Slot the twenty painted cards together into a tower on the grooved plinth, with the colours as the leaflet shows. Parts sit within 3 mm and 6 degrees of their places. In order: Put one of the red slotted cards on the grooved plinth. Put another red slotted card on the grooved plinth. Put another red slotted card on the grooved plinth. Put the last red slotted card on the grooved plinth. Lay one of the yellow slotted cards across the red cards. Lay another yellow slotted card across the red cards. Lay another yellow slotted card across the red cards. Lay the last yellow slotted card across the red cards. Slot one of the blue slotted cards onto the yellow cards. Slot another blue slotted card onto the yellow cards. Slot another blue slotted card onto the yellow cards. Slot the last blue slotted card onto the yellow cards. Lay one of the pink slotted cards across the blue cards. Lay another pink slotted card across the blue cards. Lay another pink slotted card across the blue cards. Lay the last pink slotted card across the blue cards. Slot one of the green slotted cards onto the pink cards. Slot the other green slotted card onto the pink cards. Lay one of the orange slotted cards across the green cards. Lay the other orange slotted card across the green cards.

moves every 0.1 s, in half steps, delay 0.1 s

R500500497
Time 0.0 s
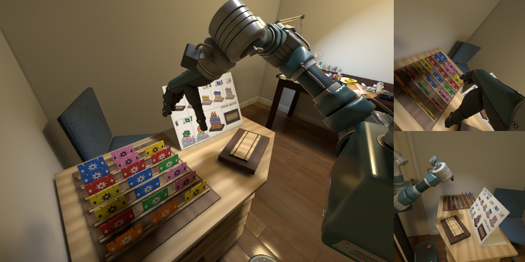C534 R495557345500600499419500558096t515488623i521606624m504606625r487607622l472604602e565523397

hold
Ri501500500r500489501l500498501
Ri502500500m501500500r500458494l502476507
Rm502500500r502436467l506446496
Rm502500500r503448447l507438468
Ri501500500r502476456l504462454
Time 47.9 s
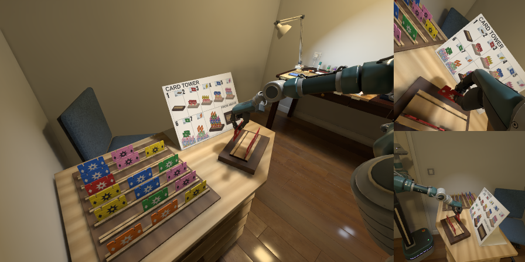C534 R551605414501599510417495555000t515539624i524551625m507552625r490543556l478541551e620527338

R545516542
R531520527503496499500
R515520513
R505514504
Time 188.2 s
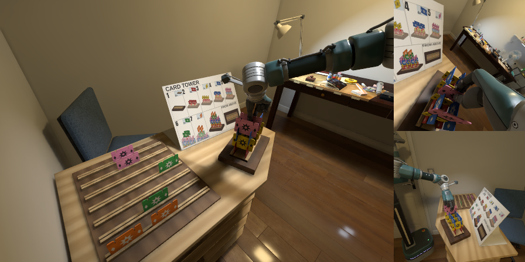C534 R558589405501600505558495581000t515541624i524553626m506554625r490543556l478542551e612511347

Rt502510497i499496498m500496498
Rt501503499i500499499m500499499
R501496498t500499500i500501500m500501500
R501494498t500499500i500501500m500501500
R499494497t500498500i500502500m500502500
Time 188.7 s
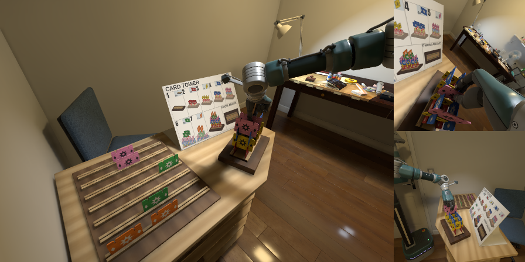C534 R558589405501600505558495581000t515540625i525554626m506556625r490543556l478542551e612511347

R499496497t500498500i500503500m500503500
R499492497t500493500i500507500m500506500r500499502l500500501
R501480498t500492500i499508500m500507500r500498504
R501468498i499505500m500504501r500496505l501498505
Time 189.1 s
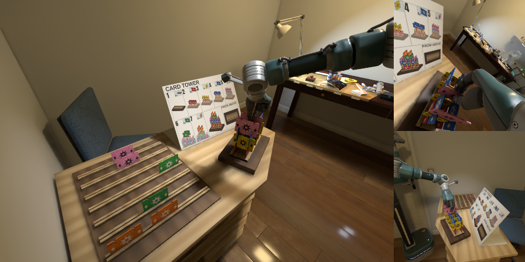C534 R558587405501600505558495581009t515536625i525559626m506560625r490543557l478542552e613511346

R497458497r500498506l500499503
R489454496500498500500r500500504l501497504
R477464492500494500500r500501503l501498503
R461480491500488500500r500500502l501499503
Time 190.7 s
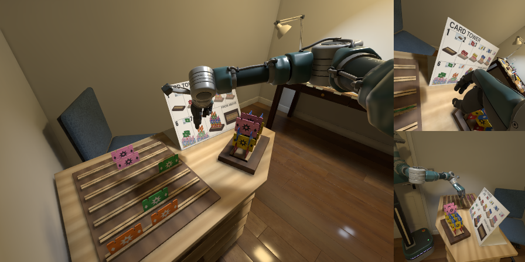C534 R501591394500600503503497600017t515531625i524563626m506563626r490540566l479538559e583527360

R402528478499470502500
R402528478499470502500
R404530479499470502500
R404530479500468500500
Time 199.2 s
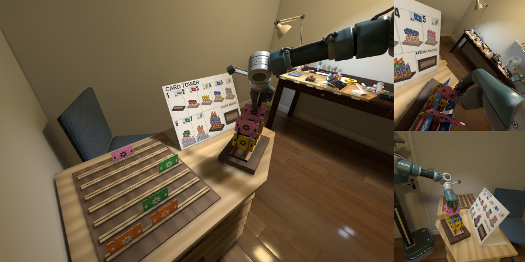C534 R564584416504600504555494583000t515541624i524553625m506553625r490542556l478542551e611505346

R499508497
R499508497
R501510498
R501510496
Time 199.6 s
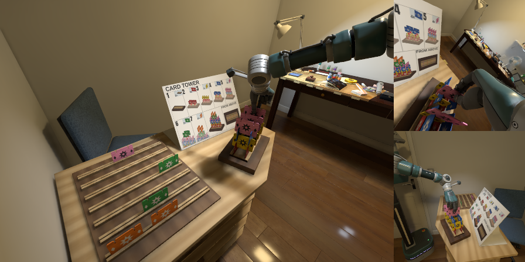C534 R564586416504600504555494584000t515541624i524553625m506553625r490542556l478542551e611506347

R501510496
R501508496
R501506498
hold
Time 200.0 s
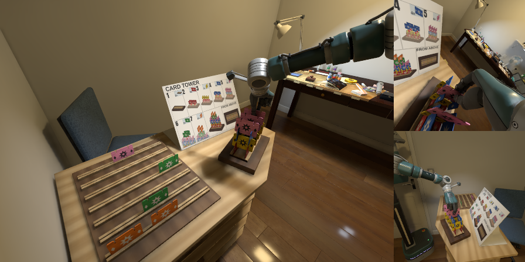C534 R565588416504600504555494584000t515541624i524553625m506553625r490542556l478542551e610506347

hold
hold
hold
Rt501506498i499497499m500497499
Rt500499500i500499500m500499500
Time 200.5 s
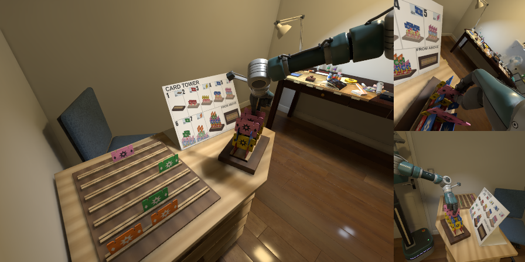C534 R565589416504600504555494584000t515540624i524553625m506553625r490542556l478542551e610506347

R499498497i500501500m500501500
R499496497t500499500i500502500m500502500
R499496497t500499500i500503500m500503500
R501494498t500498500i500503500m500503500
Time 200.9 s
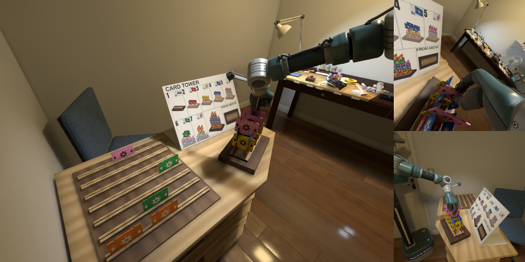C534 R564588416504600504555494584001t514538624i524554626m506555625r490542556l478542551e610506347

R501486498t500493500i500508500m500507500r500500503l501498502
R501474498r500499504l500499503
R497462497i500505500r501497504l501498505
R495454496r500499505l500499503
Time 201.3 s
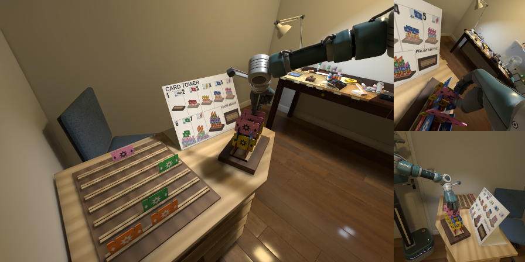C534 R565585416504600504555494584014t514533624i524562625m506562625r490541559l478541554e611505346

R485458495500496500500r500500504
R469470492500490500500r500501503l500500502
R447486489500486500500r500500502
R429498485499482502500r500500502
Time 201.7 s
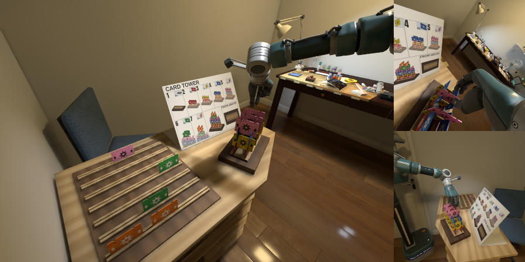C534 R560577415504600504551494586016t515532624i524562626m506562625r490541564l478540557e612505346

R413510482497478501500l501500502
R403518481498474499500
R399526481500472500500r500500501
R399526481499474502500l500499501
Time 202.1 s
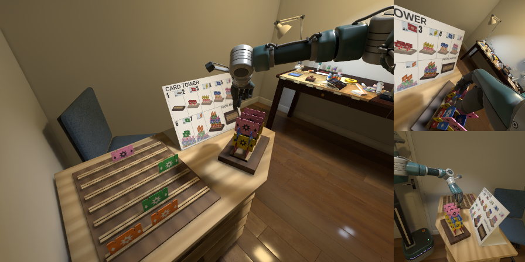C534 R540580411503600503535496594016t515532624i524562626m506562625r490541565l479540559e605510351

R399526479499474502500
R400526477500474500500
R400526477500472500500
R399526479499472502500
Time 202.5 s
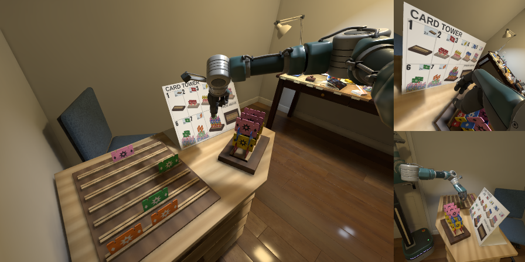C534 R515587407503600503513497599016t515532624i524562626m506562625r490541566l478539560e590523358

R399526479499474502500
R399526479499474502500
R399526479499472502500
R399526479499472502500
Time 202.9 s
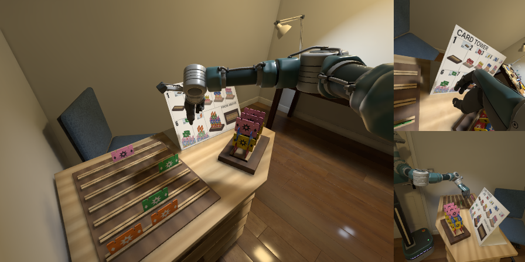C534 R495592404501600502495498600016t515532624i524562626m506562625r490541566l478539560e580531360

R402526478499474502500
R400526477500474500500
R399526479500474500500
R399526479499474502500
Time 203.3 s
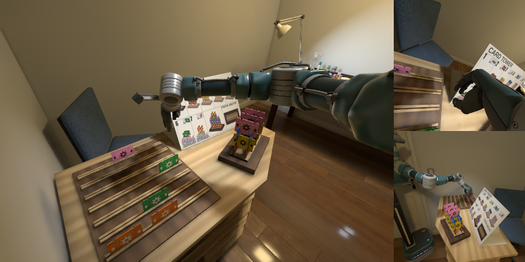C534 R470599399501600501472499596016t515532624i524562626m506562625r490541566l478539560e559543360

R401526480499472502500
R401524480501472503500
R401524480501474503500
R403526481499474502500
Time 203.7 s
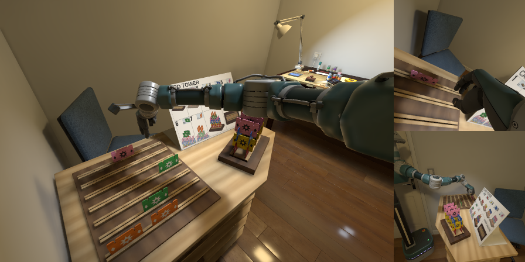C534 R450604396500600501455500590016t515532624i524562626m506562625r490541566l478539560e546548356

R411524481499476502500
R423522483501480503500
R443518487501484503500
R463516492502490501500
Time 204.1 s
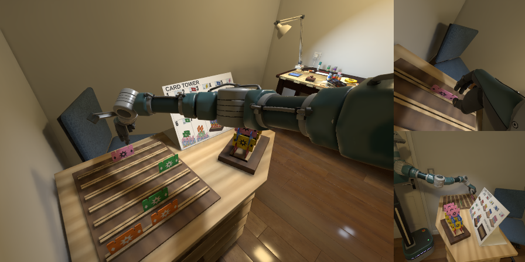C534 R432610392500600500441500581016t515532624i524562626m506562625r490541566l478539560e528551349

R480510496502494501500
R493506496
R501502496499500502500
hold
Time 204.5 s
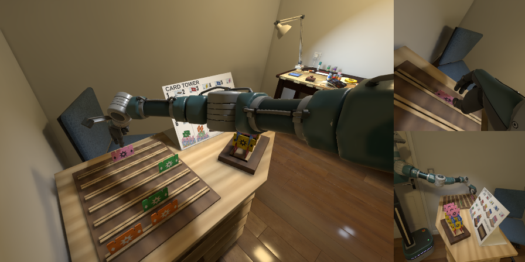C534 R427613391500600500438500578016t515532624i524562626m506562625r490541566l478539560e522552345

hold
hold
R503504497
R504516493
R505528491501502498500t500505500i500495500m500495500
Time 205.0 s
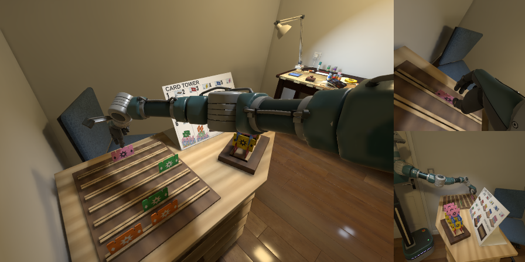C534 R428614391500600500438500578016t515532624i524562626m506562625r490541566l478539560e522553345

R502534494
R501530496i500494500m500495500
R501522496t500504500i500494500m500495500
R503510497t500504500i500494500m500495500
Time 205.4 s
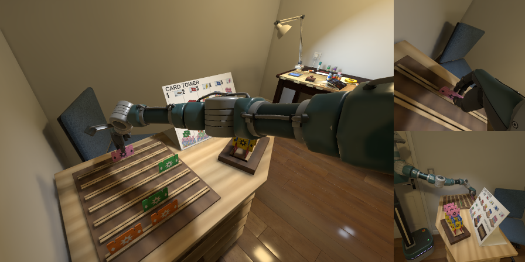C534 R428620391501600500438501579007t515536624i524558626m506558626r490541566l478539560e520555343

R504504495t500504500i500494500m500495500
R503500497t500504500m500496499
Rt501503499i499497499m500498499
R501500496t501508497i498495498m500497498r500500498l501501498
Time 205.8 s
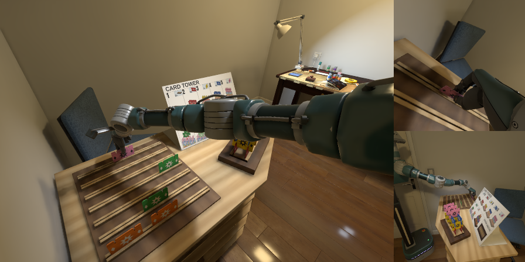C534 R428622391500600500438500579000t515538625i525553626m506553626r490541566l478539560e520555342

Rt502513495i498493497m500495497r500500497
Rl501500497
Rt502513495i498493497m499494497r500500497l501500497
Rr500500497
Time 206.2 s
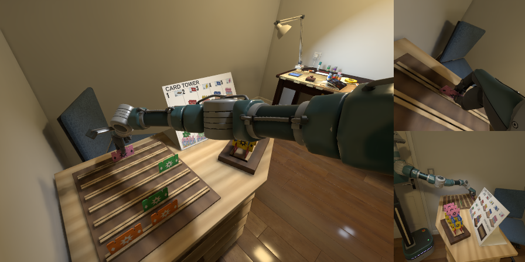C534 R428622391500600500439500579000t515539624i524552626m507552625r490541564l479540558e520556342

R503490497r500500497l500500498
R503474497r500500497l500500498
R503454497
R503436497r500501497l500501498
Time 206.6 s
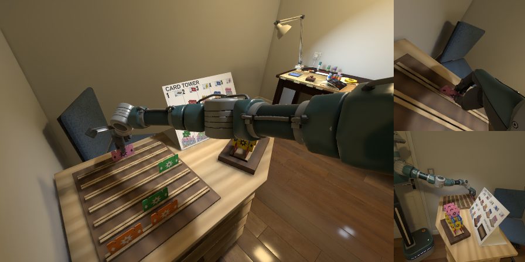C534 R428620391501600500439500579000t515540624i524552626m506552625r490540560l479539555e521555343

R513428500500502500500
R528428503500506500500
R548434507500512500500t501512496m500494497r500501498l500501498
R569442514500516500500
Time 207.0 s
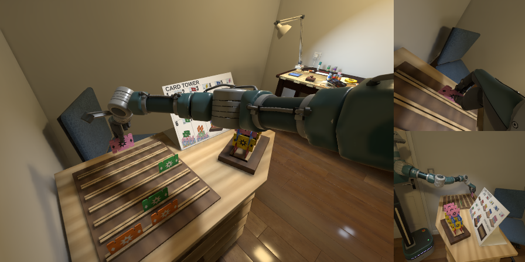C534 R431606391500600500440500580000t515540624i524552626m506552625r490541558l479540553e526551348

R585452518500520500500
R598462522500524500500r499501499
R604468522500524500500
R606470523501526498500
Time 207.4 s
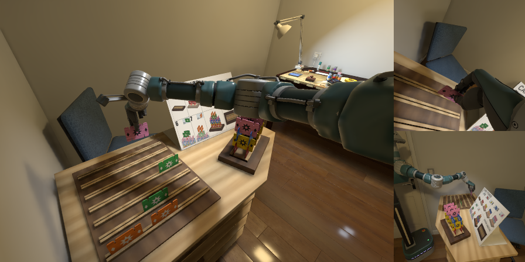C534 R451595397500600501455499589000t514540624i524552626m506552625r490542556l478541551e548546357

R606472523501526498500
R604474524500526500500
R606474524500526500500
R606474524501526498500
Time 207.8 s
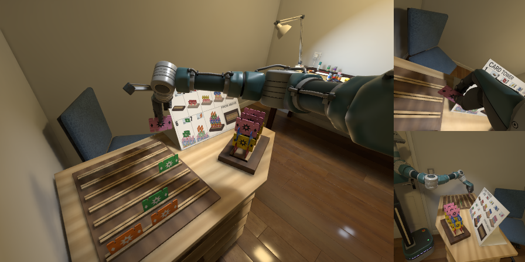C534 R474589402500600502473498596000t514540624i524552626m506552625r490542556l478541551e566540360

R606472524501526498500
R604472522500526500500
R604472522500526500500
R604472524500526500500
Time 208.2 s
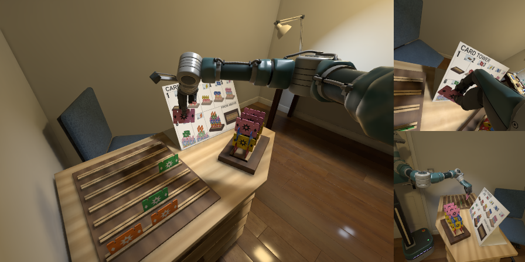C534 R497583408500600503492497600000t514540624i524552626m506552625r490542556l478541551e582530360

R604472524500526500500
R604472524501524498500
R606470523501524498500
R606472523500526500500
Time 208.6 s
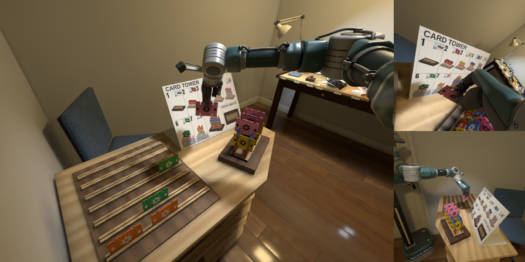C534 R516578413500600503509497600000t514540624i524552626m506552625r490542556l478541551e593520357

R604472524500526500500
R604472524501526498500
R606472524501526498500
R606472523500526500500
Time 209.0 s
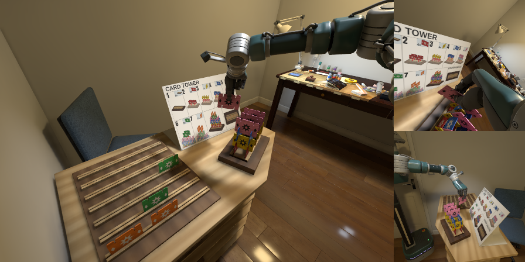C534 R542571419501600503530496595000t514540624i524552626m506552625r490542556l478541551e605504350

R601478521500526500500
R594488521503524499500
R580504518503520499500
R561520514500514500500
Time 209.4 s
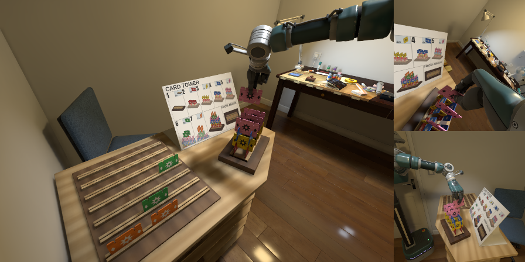C534 R561568424502600504546496589000t514540624i524552626m506552625r490542556l478541551e610498345

R540534507500510500500
R520544502
R509544499
R503536497500502500500
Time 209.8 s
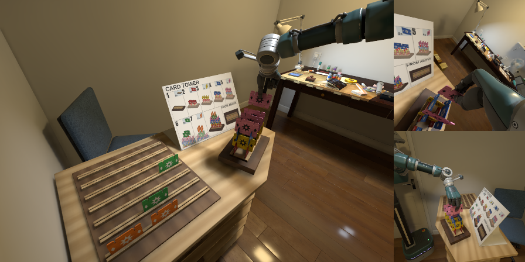C534 R571575426502600504553496585000t514540624i524552626m506552625r490542556l478541551e611498344

R499522497
hold
hold
hold
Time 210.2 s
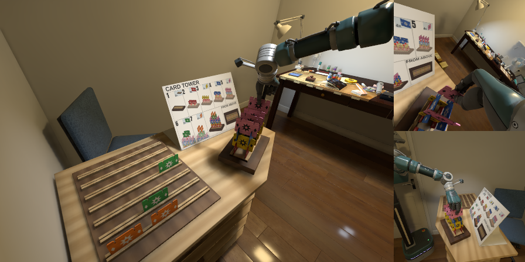C534 R571580427502600503553496584000t514540624i524552626m506552625r490542556l478541551e609500346

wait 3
R499500497501500498500
R495502496503504497500
R493506496503504497500
R495508496501502498500
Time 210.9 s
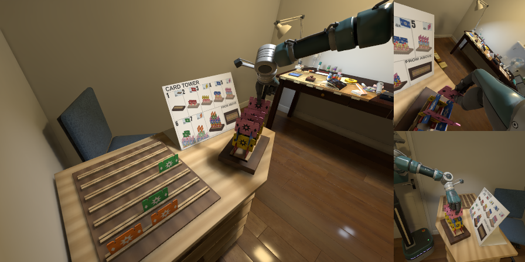C534 R571581426503600504554495584000t514540624i524552626m506552625r490542556l478541551e609500346

R499510497
R501510498
R501510498
R501508498
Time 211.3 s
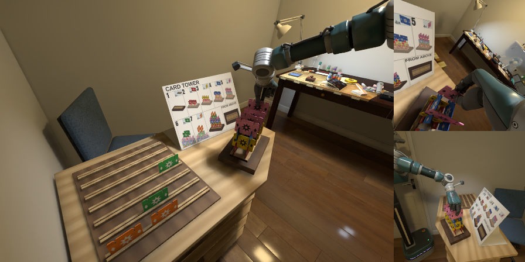C534 R571583426504600504555494583000t514540624i524552626m506552625r490542556l478541551e608501347

R499508497
R499510496
R501510496
R501510498
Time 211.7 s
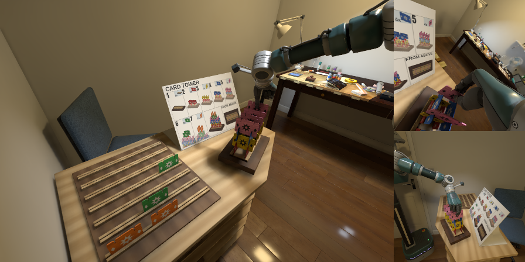C534 R571586426504600504555494583000t514540624i524552626m506552625r490542556l478541551e607502348

R501510498
R501510496
R501508496
hold
